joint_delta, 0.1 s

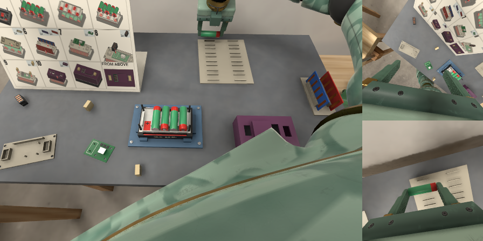R joints 86 54 -88 81 -134 90 34, 575 -405 62, 22 -13 -97, -52 -86 0, 69. L joints 125 33 -97 86 157 -124 97, 492 174 318, 0 0 -100, 0 -100 0, 110. Torso joints 356. Base. Head -29 62. Camera 116 -31 473, 41 -23 -88, -48 -88 0

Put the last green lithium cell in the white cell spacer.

R516502504594463580655490 L500501500500500500500500 B500500500
